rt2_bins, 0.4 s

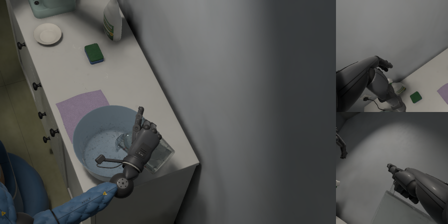R 594 -318 270, 51 75 -43, 60 6 80, 0, tips 69 94 79, 25 42 59, 6 45 58, -14 42 49. L 563 121 447, 0 0 -100, -100 0 0, 96, tips 17 13 122, 29 -106 123, 6 -107 125, -18 -107 121. Camera 187 -981 1592, 31 43 -85, 90 -41 12

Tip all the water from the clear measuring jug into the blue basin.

0 122 139 121 109 116 128 255 128 128 128 128 128 128 128 128 128 128 128 128 128 128 128 128 128 128 0 128 128 128 128 128 128 128 128 128 128 128 128
